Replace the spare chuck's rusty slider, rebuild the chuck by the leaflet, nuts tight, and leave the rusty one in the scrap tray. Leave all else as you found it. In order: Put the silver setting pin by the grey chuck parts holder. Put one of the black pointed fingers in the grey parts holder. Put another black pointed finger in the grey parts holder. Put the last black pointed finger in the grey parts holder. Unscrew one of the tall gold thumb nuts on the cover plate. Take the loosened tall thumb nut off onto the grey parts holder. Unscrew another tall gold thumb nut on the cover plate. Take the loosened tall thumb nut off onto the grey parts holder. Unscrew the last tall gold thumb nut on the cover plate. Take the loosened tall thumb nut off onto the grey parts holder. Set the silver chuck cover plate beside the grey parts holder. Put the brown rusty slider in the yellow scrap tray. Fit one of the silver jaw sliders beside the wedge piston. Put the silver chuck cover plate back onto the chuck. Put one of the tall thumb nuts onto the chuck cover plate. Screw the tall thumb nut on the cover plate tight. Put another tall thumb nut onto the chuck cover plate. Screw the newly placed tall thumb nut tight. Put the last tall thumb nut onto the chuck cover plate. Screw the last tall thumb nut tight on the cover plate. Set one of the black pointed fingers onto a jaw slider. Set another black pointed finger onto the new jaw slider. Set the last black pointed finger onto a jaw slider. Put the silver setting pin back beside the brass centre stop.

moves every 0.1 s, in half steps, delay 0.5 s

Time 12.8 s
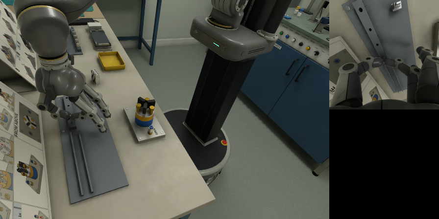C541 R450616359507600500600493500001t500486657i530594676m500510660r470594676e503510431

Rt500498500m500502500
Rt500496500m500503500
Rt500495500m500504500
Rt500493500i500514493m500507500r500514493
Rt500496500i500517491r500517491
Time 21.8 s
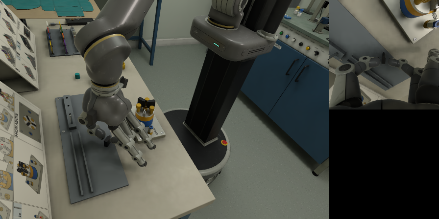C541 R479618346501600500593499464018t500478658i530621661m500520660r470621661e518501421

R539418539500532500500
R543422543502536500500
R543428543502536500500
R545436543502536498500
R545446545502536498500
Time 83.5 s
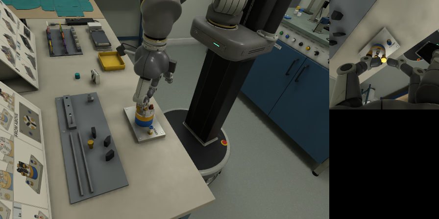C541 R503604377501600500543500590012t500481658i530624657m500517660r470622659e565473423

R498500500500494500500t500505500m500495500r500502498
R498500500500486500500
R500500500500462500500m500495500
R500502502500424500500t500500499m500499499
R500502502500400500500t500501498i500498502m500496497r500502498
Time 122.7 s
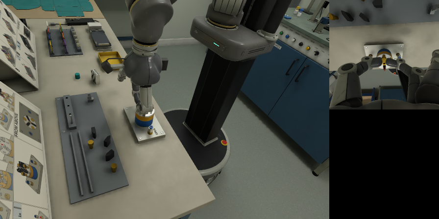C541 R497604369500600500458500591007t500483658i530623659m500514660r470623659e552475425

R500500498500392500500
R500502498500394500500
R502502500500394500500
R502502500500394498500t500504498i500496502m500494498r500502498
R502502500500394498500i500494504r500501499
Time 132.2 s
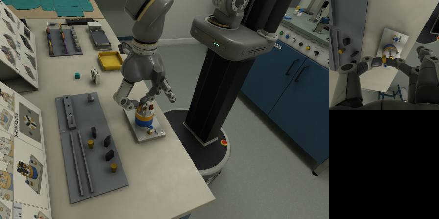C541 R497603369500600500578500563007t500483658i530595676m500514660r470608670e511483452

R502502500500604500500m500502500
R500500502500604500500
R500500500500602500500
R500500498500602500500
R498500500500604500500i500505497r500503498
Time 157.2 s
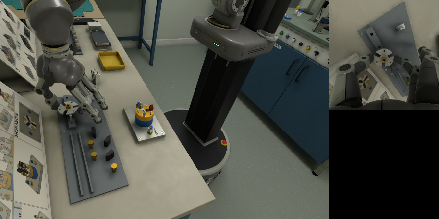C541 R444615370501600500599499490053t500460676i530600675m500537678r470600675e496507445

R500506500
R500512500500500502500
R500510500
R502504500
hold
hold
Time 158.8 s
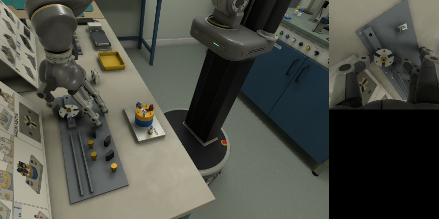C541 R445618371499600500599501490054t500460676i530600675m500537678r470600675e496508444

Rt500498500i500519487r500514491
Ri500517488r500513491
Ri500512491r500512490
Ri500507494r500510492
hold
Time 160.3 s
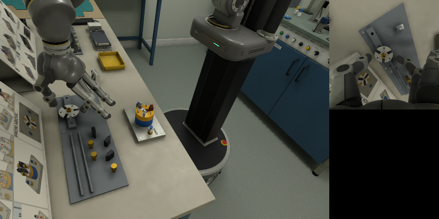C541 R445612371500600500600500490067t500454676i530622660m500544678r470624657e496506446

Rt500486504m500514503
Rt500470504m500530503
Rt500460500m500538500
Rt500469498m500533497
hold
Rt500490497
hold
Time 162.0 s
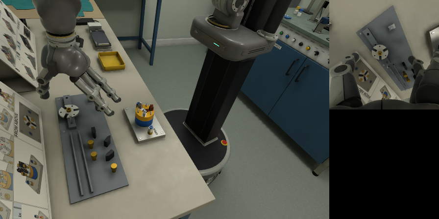C541 R449607371500600500598500482137t500418677i530625657m500579679r470625657e499500447

R548490502500522498500t500508500m500487500
R548490502500522498500t500509500m500488499
R548492502500522498500t500509500m500488494
R548492502500522500500t500510500m500488488
R550494502500524500500t500510500m500487484
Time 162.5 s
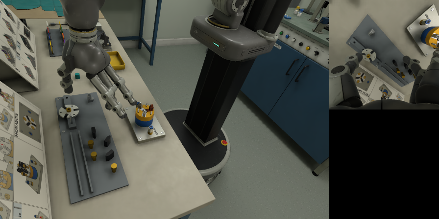C541 R462602371499600500592501461110t500428676i530625657m500562678r470625657e505490449

R548494500500522500500t500510500m500489488
R548496502500522498500t500510499m500490493
R550496502500522498500t500511493m500491498
R548496502502524500500t500512488m500488500
R548498500500524500500t500512484m500495500
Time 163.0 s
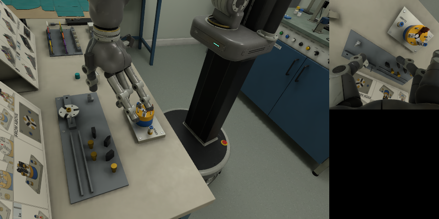C541 R476600372500600500581500442079t500439676i530625657m500541672r470625657e512482450

R548502500500522498500t500512487m500495500
R548504504500522498500t500509492m500497499
R548504502500522500500t500507497m500497500
R548510502500522500500t500506500
R544516501500520500500t500505501m500499500
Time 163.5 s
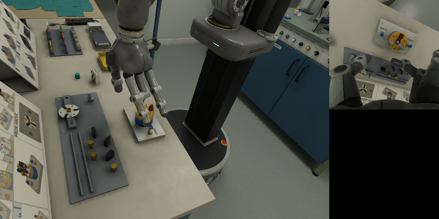C541 R489599372500600500566501425046t500456671i530625657m500525660r470625657e520476449

R528526502500514500500t500506501
R514532501t500505500
R504530502500502498500t500505500
R500522500t500500499m500498499
R500512500t500502499i500496504m500495498r500496503
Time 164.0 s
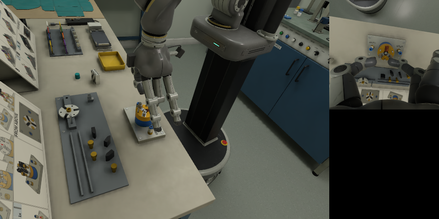C541 R503600372500600500548500412026t500470657i530625657m500519660r470625657e526472448

Rt500500499i500499500m500499500r500499500
Rt500503499i500497502m500498499r500498502
Rt500502501i500502498m500503501r500503498
Rt500502501
Rt500502501
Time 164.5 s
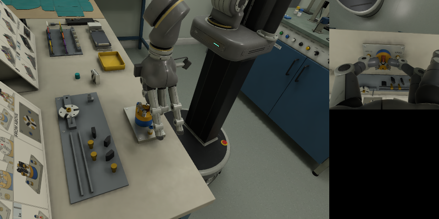C541 R507608373500600500541500409019t500476658i530625657m500519660r470625657e526474445

hold
hold
Rt500506500m500495500
hold
hold
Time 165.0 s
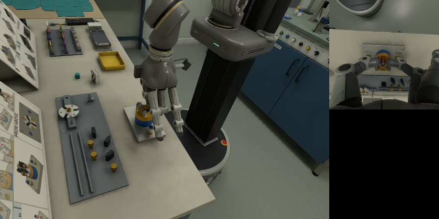C541 R507608372500600500541500409016t500478658i530624657m500518660r470625657e526474445

Rt500504500m500495500
Rt500503500m500495500
Rt500504500m500495500
Rt500504499m500495500
Rt500500499i500499501m500499499
Rt500502498i500496504m500496497r500497502
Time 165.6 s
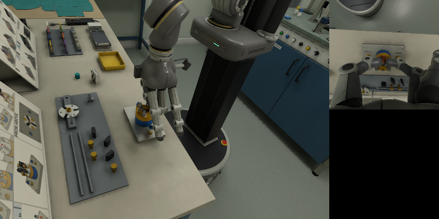C541 R507608372500600500541500409007t500484658i530625657m500514660r470625657e526474445

Rt500504496i500493506m500493495r500493506
R500490500t500504497i500493506r500492506
R500472500t500505497i500492506m500493496r500492506
R500454504500498500500i500492506r500492506
R497442508i500492506r500492505
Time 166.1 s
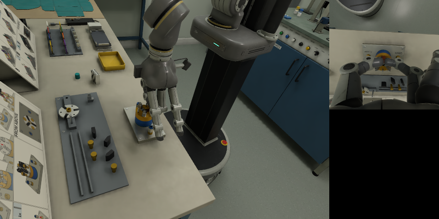C541 R507608372500600500541500409001t500486659i530624657m500510660r470625657e526474445

R486438525502492500500i500492505r500492505
R472442552502480500500i500492505r500492505
R461454575500472500500i500492505r500492505e511470567
R454472590500470500500i500492504r500492505
R451488594500468498500i500494503r500492504
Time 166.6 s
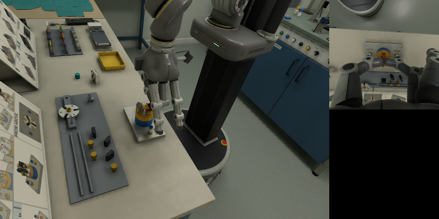C541 R507601373500600500542500409001t500486658i530613666m500510660r470613666e528472447

R451498592502466498500
R451504594502466500500i500495502r500496502
R451510594502466500500r500497501
R451514594502466500500
R451518594500466500500
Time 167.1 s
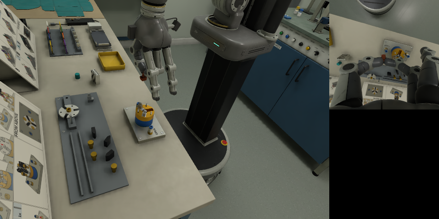C541 R498589391500600500561500421001t500486658i530601674m500510660r470601673e533463463

R451522592500468502500
R453524592502468502500
R452526590502466500500
R452530590500468500500
R452534590500468500500
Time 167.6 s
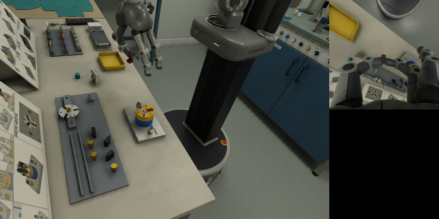C541 R484591417500600500584500446001t500486658i530596676m500510660r470595676e533461476

R454536590502468502500
R458540581500470502500
R463544573500474500500
R472542554502482502500
R486534525500492502500
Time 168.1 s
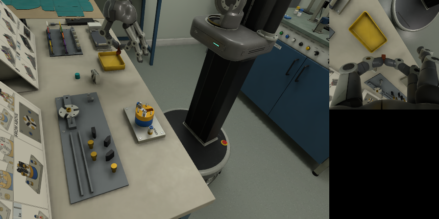C541 R471599443500600500597500475001t500486658i530595676m500510660r470595676e529463488

R498520506
hold
R500500500
hold
hold
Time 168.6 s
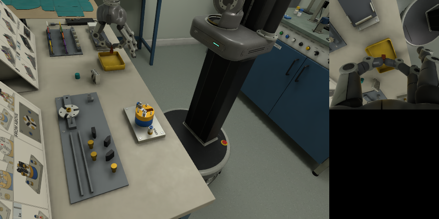C541 R461610462500600500600500499001t500486658i530595676m500510660r470595676e520469498

hold
R496508496
R493516492
R494520494
R498520498
R500520500
R502518500
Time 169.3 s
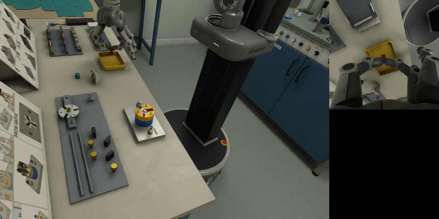C541 R461612462500600500600500499001t500486658i530595676m500510660r470595676e518471499

R500510500
R500502500
hold
hold
Rt500502499m500496498
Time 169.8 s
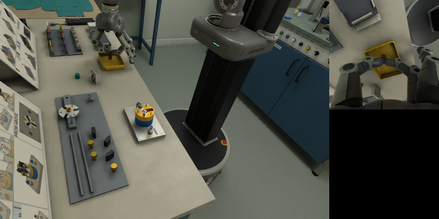C541 R460617461500600500600500499001t500486658i530595676m500510660r470595676e514474498

Rt500500499m500499500
Rt500498500m500502500
Rt500497500m500503500
Rt500496500m500505500
Rt500494500i500508496m500507500r500509496
Ri500518490r500519490
Rt500497500i500520488r500520488
Ri500518488r500516489
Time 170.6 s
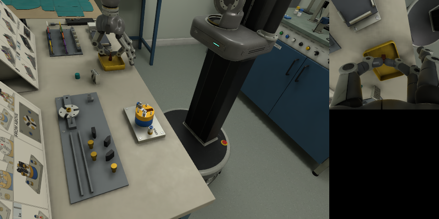C541 R460618461500600500600500499002t500485658i530595676m500510660r470595676e513474498

Ri500513490r500513490
Ri500509493m500501500r500509493
Rr500506495
R500490500i500503498
R500472500
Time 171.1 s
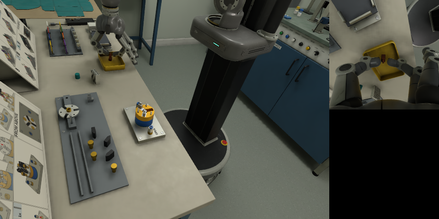C541 R460618461500600500600500499015t500479658i530610668m500518660r470610668e513474498

R500462496r500501499
R499460486500506500500
R497466464500518500500i500501499
R497476432502532498500
R495486408502542498500
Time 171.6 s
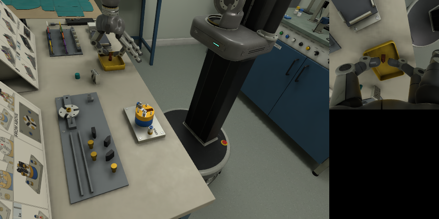C541 R460618461500600500600500499017t500479658i530624657m500519660r470624658e514474498

R493494398500546500500
R492500396500548502500
R494502396500548500500e476520442
R494504396500548500500
R493506398500550500500
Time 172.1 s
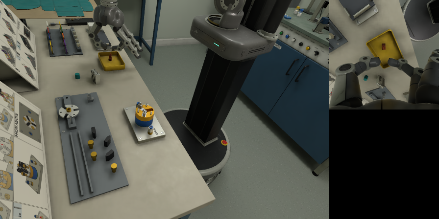C541 R460608453500600500599500485017t500479658i530623658m500519660r470625657e518470493

R494508396498548502500
R494510396498548502500
R495510400500546500500
R495512404500544500500
R494512422498536502500
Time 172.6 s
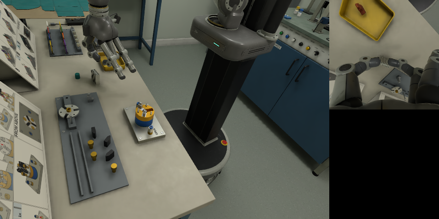C541 R457608424500600501581500442017t500479658i530623658m500519660r470625657e511475476

R496508450498524502500
R498504476498512502500
R499500492
R500500498500500500500
hold
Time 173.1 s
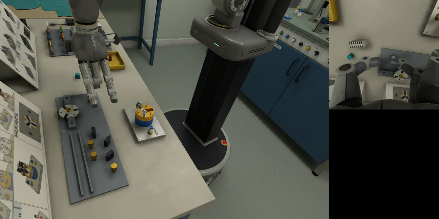C541 R456611396501600501547500411017t500479658i530623658m500519660r470625657e507484456

hold
hold
hold
R500514500
R500526502
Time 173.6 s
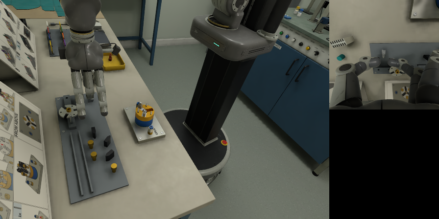C541 R455612389500600500535500406017t500479658i530623658m500519660r470625657e507487451

R500528500
R500520500
R500512500
R500504500
hold
hold
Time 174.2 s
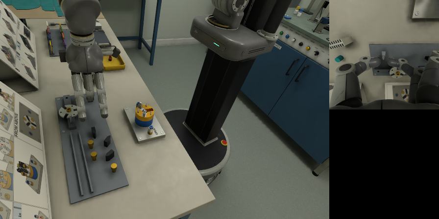C541 R455615389500600501536500407017t500479658i530623658m500519660r470625657e506489450

hold
Rt500504500m500496500
Rt500505500m500495500
hold
Rt500504500m500495500
Rt500503500m500495500
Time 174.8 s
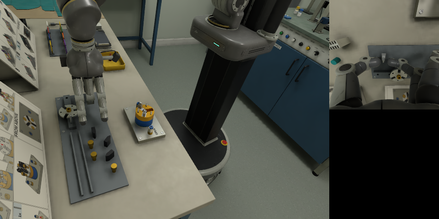C541 R455618389500600500536500407017t500479658i530623658m500519660r470625657e505490450

Rt500504500m500495500
Rt500504500m500495500
Rt500501500m500496500
Rt500500498i500501499m500498498r500499501
Rt500502497i500498502m500495496r500494505
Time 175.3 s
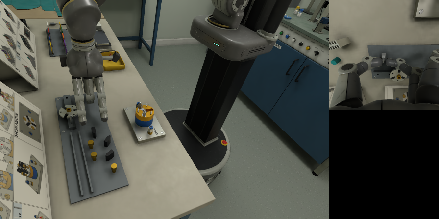C541 R455618389500600500536500407006t500484658i530623658m500513660r470625657e505490450

R500498500500502500500t500504497i500493506m500493495r500493506
R502480500i500491508r500492506
R506462500498508500500t500505498i500490508r500492506
R518458497498530500500i500492506r500492506
R531460492496554498500i500493505r500492505
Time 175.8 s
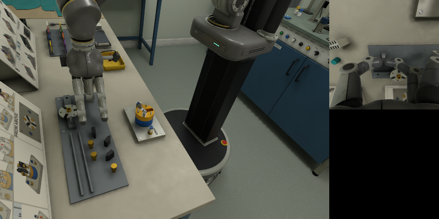C541 R455618389500600500536500407001t500485658i530623659m500510660r470624657e505490450

R543464487496570498500i500496502r500492505
R547468489496580500500i500498501r500492505
R549472486494582500500i500499501r500492505
R551476484494582500500i500495503r500492505
R549478486496582502500i500495503r500492504
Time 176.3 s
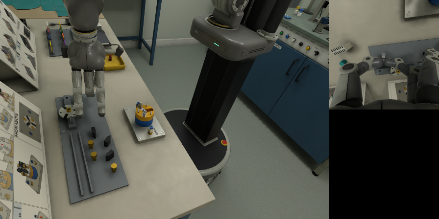C541 R458610388500600499519499402001t500486658i530611668m500510660r470612667e508486451

R551480486496582502500i500498501
R551482486496582504500i500498501
R549484486498582504500r500497501
R549484484498580504500
R547486485500578506500i500498501
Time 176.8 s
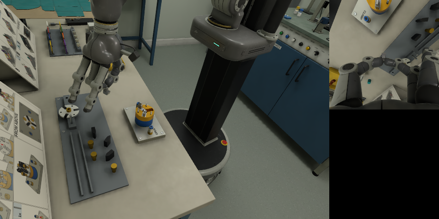C541 R471602384497600495445494417001t500486658i530605672m500510660r470600674e522475448

R549488484500580506500
R549490484500582506500
R549492484502582506500i500498501
R549492482504582506500
R549496482504582506500e532512468
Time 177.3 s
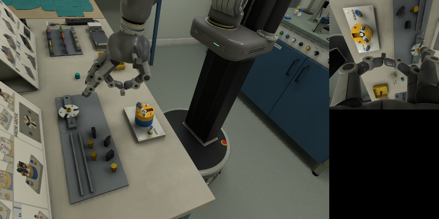C541 R485598380489599498403489481001t500486658i530602673m500510660r470594676e539468442

R547500485504582504500
R539508487504572504500
R533516488504556502500
R522524492502534500500
R506530500500512500500
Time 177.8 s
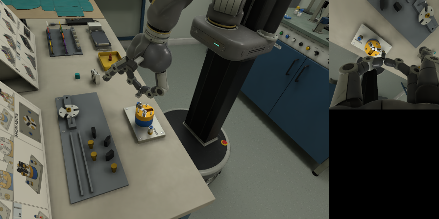C541 R498595375486599510419483556001t500486658i530600674m500510660r470594676e553468434

R500530502500502500500
R500524500
R500514500
hold
hold
